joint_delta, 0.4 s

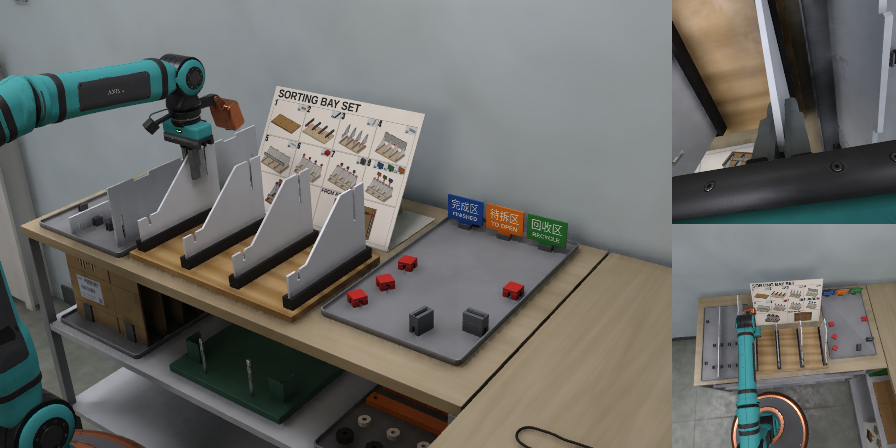R joints 10 -8 105 0 83 2, 567 -88 139, 0 0 -100, 21 98 0, 5. Base. Camera -789 -1164 827, 79 42 -44, 45 -89 -5

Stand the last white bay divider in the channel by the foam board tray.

R500501505500495500495 B500500500
